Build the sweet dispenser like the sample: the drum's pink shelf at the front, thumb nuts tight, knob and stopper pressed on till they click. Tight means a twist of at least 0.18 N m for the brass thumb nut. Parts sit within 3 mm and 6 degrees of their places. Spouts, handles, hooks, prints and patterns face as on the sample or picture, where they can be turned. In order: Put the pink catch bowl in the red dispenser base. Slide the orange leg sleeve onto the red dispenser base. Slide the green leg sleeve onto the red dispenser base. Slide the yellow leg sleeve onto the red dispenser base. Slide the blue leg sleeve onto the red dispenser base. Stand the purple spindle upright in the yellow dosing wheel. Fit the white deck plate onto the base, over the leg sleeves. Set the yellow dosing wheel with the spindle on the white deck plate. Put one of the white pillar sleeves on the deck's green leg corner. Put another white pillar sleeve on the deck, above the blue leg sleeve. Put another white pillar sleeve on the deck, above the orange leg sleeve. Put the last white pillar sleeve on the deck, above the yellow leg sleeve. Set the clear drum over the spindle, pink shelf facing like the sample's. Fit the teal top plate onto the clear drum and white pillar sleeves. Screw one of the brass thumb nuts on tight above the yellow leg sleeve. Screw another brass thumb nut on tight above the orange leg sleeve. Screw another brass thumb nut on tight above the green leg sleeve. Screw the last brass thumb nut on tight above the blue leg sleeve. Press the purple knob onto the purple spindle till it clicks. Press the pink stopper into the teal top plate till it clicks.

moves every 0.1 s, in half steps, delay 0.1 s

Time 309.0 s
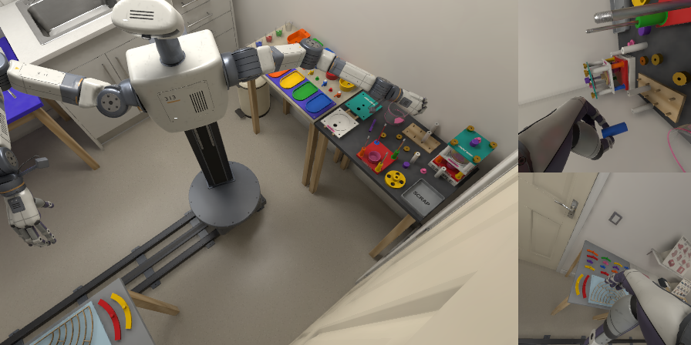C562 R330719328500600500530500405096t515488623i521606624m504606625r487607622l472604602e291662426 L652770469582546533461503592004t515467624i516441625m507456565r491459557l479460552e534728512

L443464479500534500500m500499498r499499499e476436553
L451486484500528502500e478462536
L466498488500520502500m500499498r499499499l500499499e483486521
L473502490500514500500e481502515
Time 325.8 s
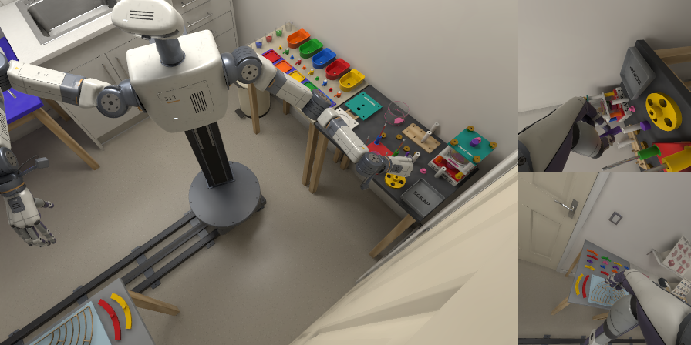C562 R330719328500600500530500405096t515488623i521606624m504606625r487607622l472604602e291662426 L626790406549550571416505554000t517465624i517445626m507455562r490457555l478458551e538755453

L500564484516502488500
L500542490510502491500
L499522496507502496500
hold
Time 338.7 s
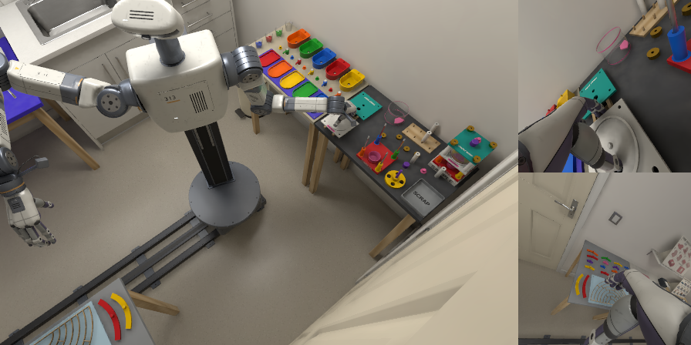C562 R330719328500600500530500405096t515488623i521606624m504606625r487607622l472604602e291662426 L581815486492599511420500440081t515502625i523406625m506405625r490460566l479461559e485777485

Lt500501500i500501500m500505500
Lt500499500i500502500m500501500
Lt500493501i500504501m500501500r500500499l500500499
Lt500487501i500506501m500503500r500500497l500500497
Lt500485501i500508501m500506500
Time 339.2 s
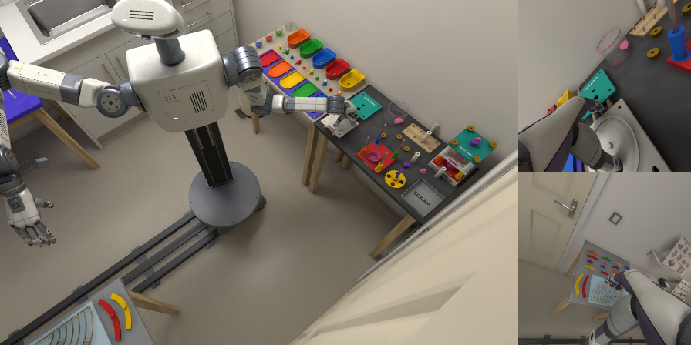C562 R330719328500600500530500405096t515488623i521606624m504606625r487607622l472604602e291662426 L581815486492599512420500440079t515501625i523407625m506407625r490460566l479461559e485777485

Lt500487501r500500497l501500497
Li500509501m500507500r500500497l501499497
L500502500500500500500
Lr500500497l500499498
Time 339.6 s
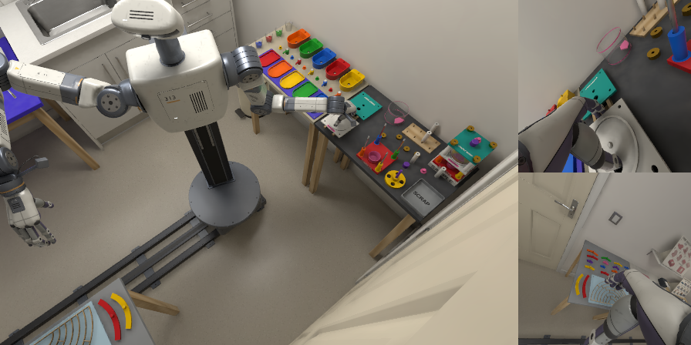C562 R330719328500600500530500405096t515488623i521606624m504606625r487607622l472604602e291662426 L582815486492599512420501439077t515500625i524408626m506407625r490460561l479460554e485778485

hold
Lr500499497l500500498
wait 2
L500482500r500499498l500499499
L501460498
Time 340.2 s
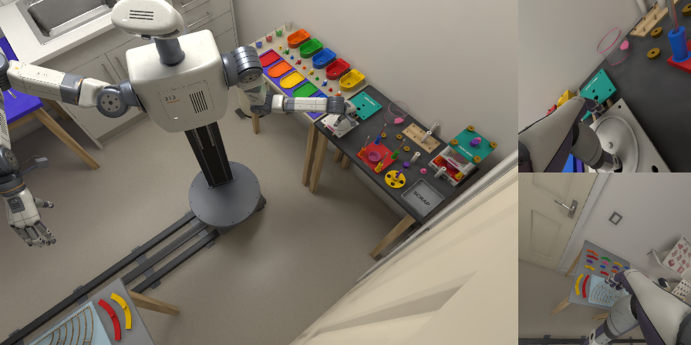C562 R330719328500600500530500405096t515488623i521606624m504606625r487607622l472604602e291662426 L581814486492599512420500439077t515500625i524408626m506408625r490459557l479460552e485778485

L515440484
L525430467t501486501i499507500r499499499l500499499
L532418457
L536414454e572488484
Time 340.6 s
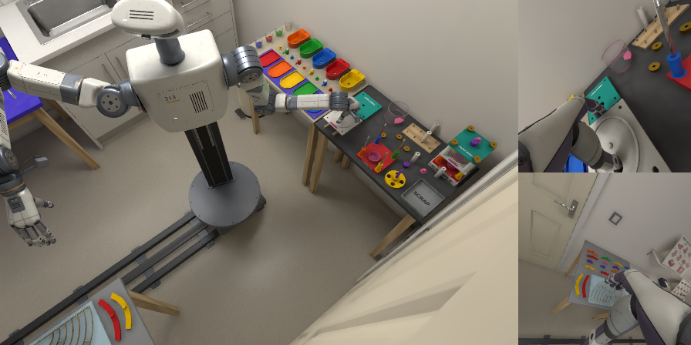C562 R330719328500600500530500405096t515488623i521606624m504606625r487607622l472604602e291662426 L586799480492599512420501440077t515500625i523408625m506408625r490458556l478458551e494777482

L538412453e578482482
L537414451e579478478
L539418449
L542424446
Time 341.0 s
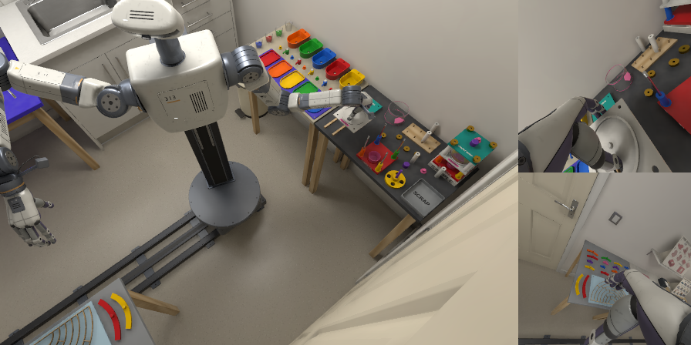C562 R330719328500600500530500405096t515488623i521606624m504606625r487607622l472604602e291662426 L593782470492599512420501439077t515500625i523408625m506408625r490458556l478458551e511772478

L550440436
L558458426
L562480420
L562494420
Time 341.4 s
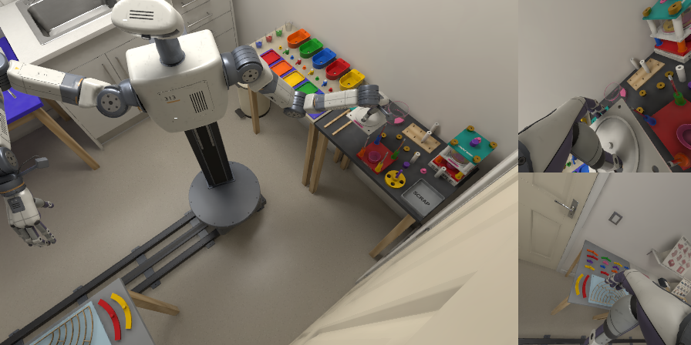C562 R330719328500600500530500405096t515488623i521606624m504606625r487607622l472604602e291662426 L604771456492599512420500439077t515500625i523408625m506408625r490458556l478458551e527765467

L561500423e547464451
L553504431498502499500
L534518454
L517528477
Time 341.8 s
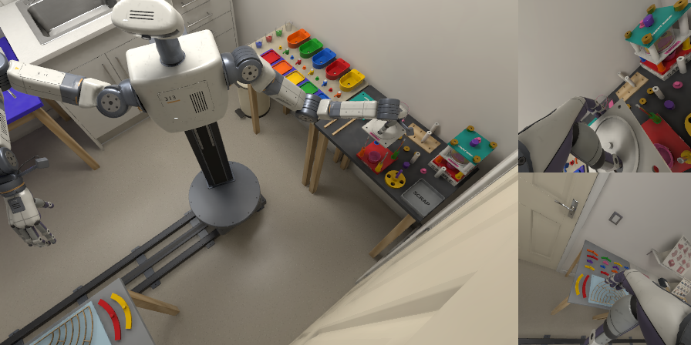C562 R330719328500600500530500405096t515488623i521606624m504606625r487607622l472604602e291662426 L617772439491599512420500440077t516500625i523408625m506408625r490458556l478458551e535758457

L506522490
L501508498
hold
hold
